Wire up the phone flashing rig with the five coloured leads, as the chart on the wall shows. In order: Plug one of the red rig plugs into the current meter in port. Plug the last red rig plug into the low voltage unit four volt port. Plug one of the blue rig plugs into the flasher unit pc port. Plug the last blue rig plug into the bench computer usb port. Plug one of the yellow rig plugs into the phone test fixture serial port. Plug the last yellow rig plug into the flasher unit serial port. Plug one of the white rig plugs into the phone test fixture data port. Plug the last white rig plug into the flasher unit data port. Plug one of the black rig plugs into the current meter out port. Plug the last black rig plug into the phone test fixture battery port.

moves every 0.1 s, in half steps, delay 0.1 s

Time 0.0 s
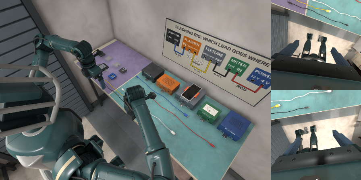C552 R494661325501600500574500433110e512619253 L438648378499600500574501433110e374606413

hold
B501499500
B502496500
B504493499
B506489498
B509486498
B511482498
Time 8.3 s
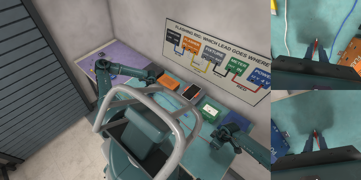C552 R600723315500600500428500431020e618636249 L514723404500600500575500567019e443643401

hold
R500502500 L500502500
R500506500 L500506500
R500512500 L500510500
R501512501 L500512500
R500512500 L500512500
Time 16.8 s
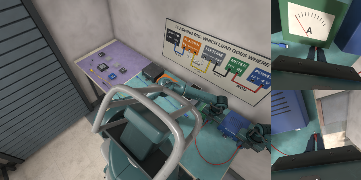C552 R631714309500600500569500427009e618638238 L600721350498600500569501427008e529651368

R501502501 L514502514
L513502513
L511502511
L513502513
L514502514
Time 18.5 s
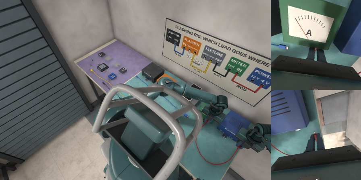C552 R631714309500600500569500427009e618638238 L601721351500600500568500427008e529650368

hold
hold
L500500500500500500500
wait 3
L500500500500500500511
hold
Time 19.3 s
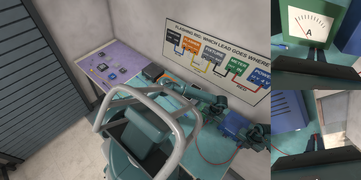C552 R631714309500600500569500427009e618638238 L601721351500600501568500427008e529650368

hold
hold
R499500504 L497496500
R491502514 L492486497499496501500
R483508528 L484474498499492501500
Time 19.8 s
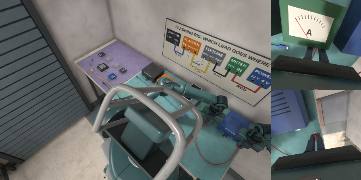C552 R631714310500600500569500427009e618638238 L600720351500600501568500427019e529650368

R478516541 L476466501499486501500
R478522543 L467468504499480501500
R482522534 L459476509500476500500
R488518520 L457484511500476500500
R494510508 L464490509499480501500
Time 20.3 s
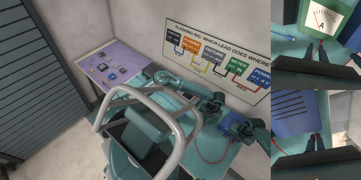C552 R626718319500600500569500428009e618640248 L593713352500600500578500438019e524645376

L476496504499486501500
hold
L497500500
hold
hold
R503500500
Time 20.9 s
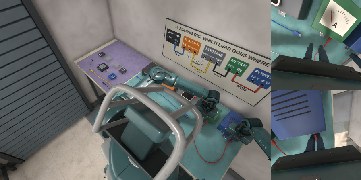C552 R625720320500600500569500427009e618641249 L588712353500600499585500447019e519643380

R507500504
R510500510
R510500510
R510500510
R513500510
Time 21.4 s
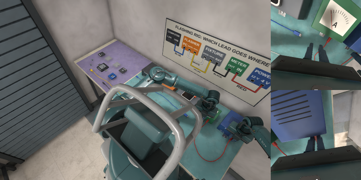C552 R627719321500600500569500428009e618641250 L588712353500600499585500447019e519643380

R513500510 L501500501
R513500510
hold
R513502510
R514502512
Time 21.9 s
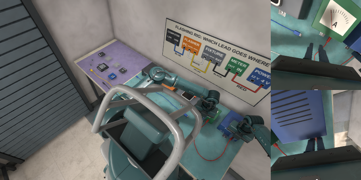C552 R627719322499600499569500428009e618641252 L588711353500600499584500446019e519643380

R514502512
R511500509
R513500510
R514500512
hold
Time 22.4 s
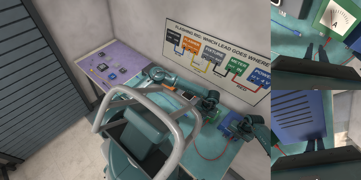C552 R628719323498600498569500428009e618642253 L587711353500600499584500447019e519643380

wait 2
R504502501501500499500
R504502501504500496500
R501502499
R497500497
hold
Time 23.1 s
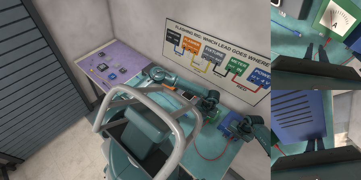C552 R628719323500600500569500428009e618641252 L588712353500600499585500447019e519643380

R497500497
hold
hold
R500500500500500500500
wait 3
R499500499500500500511
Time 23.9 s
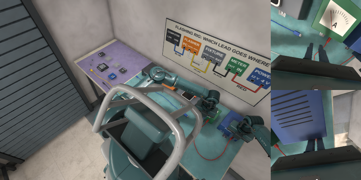C552 R628720323500600501569500428009e618641251 L588712353500600499585500447019e519643380

hold
hold
hold
R500496500500502500500 L497500503500498500500
R497486494499506501500 L493500507500492500500
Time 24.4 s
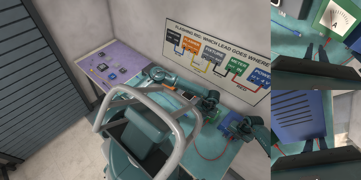C552 R628719322500600501569500428020e618641251 L588712353500600499585500447019e519643380

R497476489499510501500 L486500514501486499500
R499470484499518501500 L478500521503480500500
R502472482499526501505 L474500525501474501500
R506480477500534500500 L473498526500472500500
R509490475500536500500 L473498526500472500500
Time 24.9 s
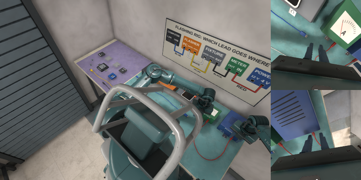C552 R628713319500600500556500417025e618639247 L583712358500600500593500462019e515642384

R512496472499538501500 L473500526500472500500
R513496473499538501500 L473500526499472501500
R513498473500536500500 L473500526499472501500
R512498472500536500500 L473500526500472500500
R513498471500538500500 L471500528500472500500
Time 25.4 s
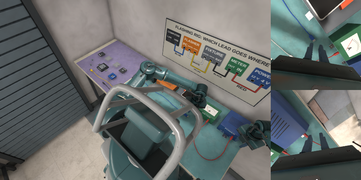C552 R631712311499600500525500403025e618638240 L575712365500600500599500487019e508641390

R515498472500538500500e498492477 L473500529500474500500
R513498473500536500500 L474500528500472500500
R512498472500536500500 L473500526500472500500
R513500471497538500500 L473498526500472500500
R515500472499538501500 L473500526500474500500
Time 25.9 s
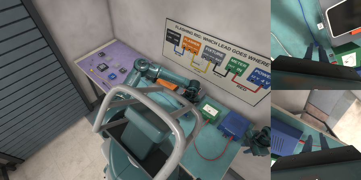C552 R635711304499600501490501401025e618637233 L568711372500600500599500513019e499640395

R513498473500536500500 L474500528499474501500
R512498472500536500500 L473500526499472501500
R513498473500536500500 L473498526501472501500
R513498473500538500500 L471500528501472501500e469492511
R513498473500538500500 L474500528500472500500e470490509
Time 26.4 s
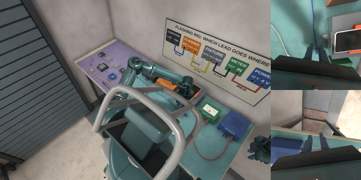C552 R638711296499600501457500410025e617638227 L560711379500600500593500538019e491639398

R512498472500536500500 L474500528500472500500
R512498472500536500500 L473500526500474500500
R512498475497534500500 L474500525500476500500
R510498479497528500500 L480498519500480500500
R509500486500518500500 L486500514500486500500
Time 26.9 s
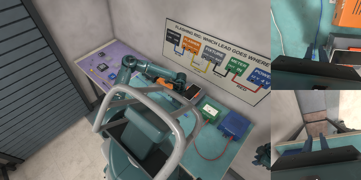C552 R642710289500600500430500429025e616638221 L553711386500600500581500559019e483638401

R504500493500508500500
R501500499500502500500
hold
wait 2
B500502500
B500506500
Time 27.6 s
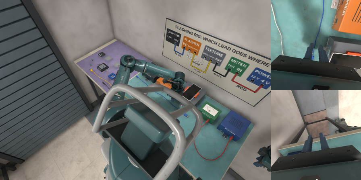C552 R642710288500600500426500433025e615638220 L552711387500600500578500563019e481638401

B500510501
B500513501
B500516501
B501519501
B501521501
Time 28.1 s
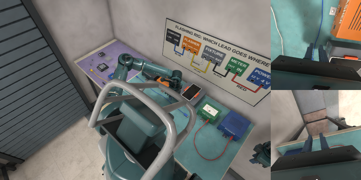C552 R639710292500600501426500433025e612638224 L548711391500600500578500563019e477638405

B500524501
B500527501
B500530501
B500532502
B500534502
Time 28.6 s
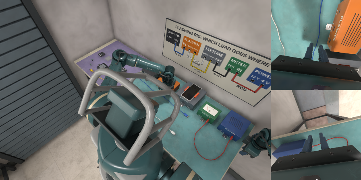C552 R630710303500600500426500433025e603638235 L539711401500600500578500563019e467638415

B500535502
B500536501
B500538502
B501539502
B501540502
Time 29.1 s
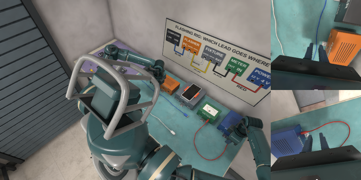C552 R616710318500600500427500432025e590638249 L525711416500600500577500563019e453638429

B500540502
B500540502
B500539502
B500539501
B500538501
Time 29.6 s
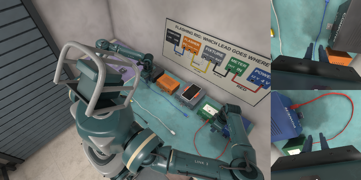C552 R602710335500600500427500432025e576638266 L509711432500600500577500564019e438638445

B501537502
B501535502
B500533502
B500532501
B500530501
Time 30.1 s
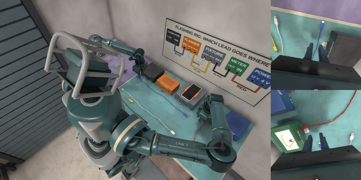C552 R588710350500600500428500431025e563638281 L495711446500600500576500564019e424638459

B500527501
B500524502
B500522501
B500519501
B500516501
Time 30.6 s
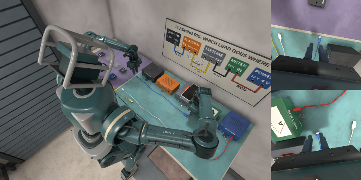C552 R578710361500600500428500431025e553638291 L485711457500600500576500565019e413638469

B500513501
B500509500
B500506500
hold
hold
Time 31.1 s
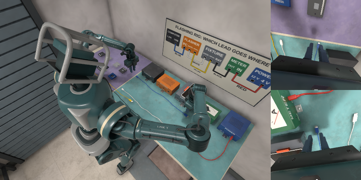C552 R574710365500600500428500431025e549638296 L480711461500600500576500565019e409638473

hold
hold
hold
R497516500500502500500 L514516495
R496534498 L529534490500498500500
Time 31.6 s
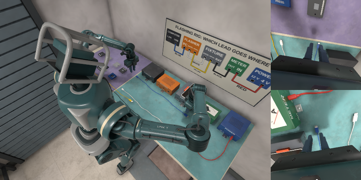C552 R574710365500600500428500431025e549638296 L480711461500600500576500565019e409638473

R496550498500504500500 L536552486
R496556498 L535558488500498500500
R496554498499502499500 L526554490
R497542500499502499500 L516542494
R499526501 L509528498
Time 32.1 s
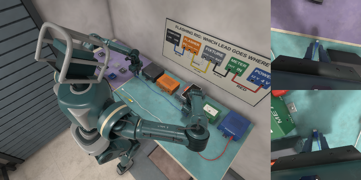C552 R573723365500600500426500433025e550642298 L488724459500600500575500566019e419645471

R500516500 L503516500
L500506500
hold
hold
R500502500500500500475 L499502499499500501480
hold
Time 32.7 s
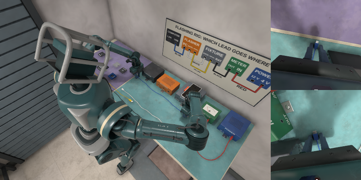C552 R573726365501600500426500433025e550643299 L489727458500600501575499566019e420647471

hold
hold
R500502500 L501502501
hold
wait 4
R500492500501496501500 L500492500501504499500
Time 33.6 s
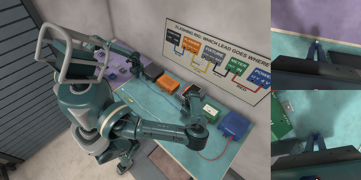C552 R573726365501600500426500433015e550643299 L489727458500600500575500566010e420647471

R499482501501490501500 L500480500501508499500
R498470504501482501500 L503466497501516499500
R495464507500476500500 L506462495500524500500
R495466510500470500500 L510466491500530500500
R492474512499464501500e500484506 L515472487500534500500
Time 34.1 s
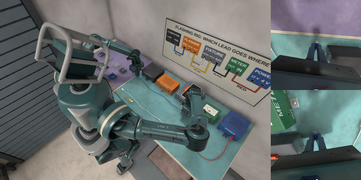C552 R572720366500600500437500423015e550642298 L490721457500600501584499555010e419644471

R491480517500462500500 L519478483500536500500
R488484519500462500500 L522484480500536500500
R486488521500464500500 L524490479500536500500
R483492523500464500500 L525494477500536500500
R483494523500462500500 L525498474500534500500
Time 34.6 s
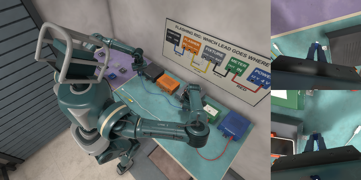C552 R569715371500600500466500406015e550640300 L496716452500600500597499524010e424642469

R485496525500462500500 L525498474500534500500e526498487
R485498525500464500500 L525498477500536500500e528496486
R485500525500464500500 L525498477499536499500
R483500523501464501500 L527500476499536499500
R483500523501464501500 L527500476501534499500
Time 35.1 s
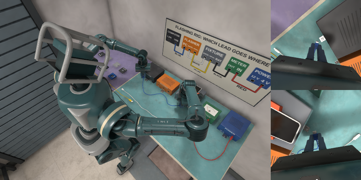C552 R565715377500600500501500400015e551639306 L503716446501600499600499491010e431642465

R485500525500464500500 L525500477501534499500
R485498525500462500500 L524498476500536500500
R485498525500462500500e500494521 L525498477500536500500
R485498525500464500500e500492524 L527500476500536500500
R485498525500464500500 L527500476500534500500
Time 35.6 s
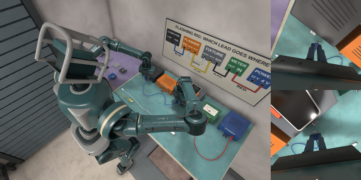C552 R560714384500600499535500406015e552639312 L510715440500600500591499459010e439644461

R485500525500464500500 L525498474501534499500
R483500523501464499500 L524498476501536499500
R483498523503464500500 L525500477500534500500
R486500521501470501500 L521500481500528500500
R492500515500480500500 L515500487500520500500
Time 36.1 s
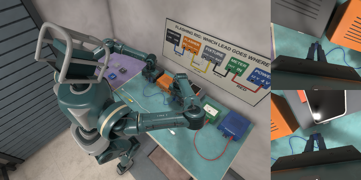C552 R556714390500600500564500423015e552639317 L516715434500600500574500433010e446645456

R495500507500490500500 L507500493499510499500
R499500501500496500500
hold
R500500500
hold
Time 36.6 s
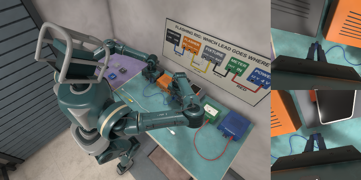C552 R555714392500600500569500427015e552639319 L518715432501600499569499428010e447646454

hold
hold
hold
hold
L510500493501502501500
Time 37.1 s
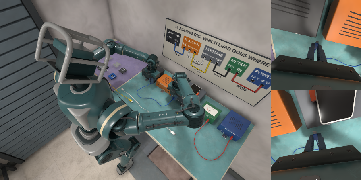C552 R555714392500600500569500427015e552639319 L518715432501600499569499428010e447646454

L521504484
L531512475
L537520472503500500500
L532522476
L522520483
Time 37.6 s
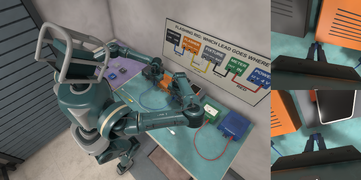C552 R555714392500600500569500427015e552639319 L525718427499600501569501427010e453648448

L510512493
hold
hold
L500500500
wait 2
L501500501
L507500505
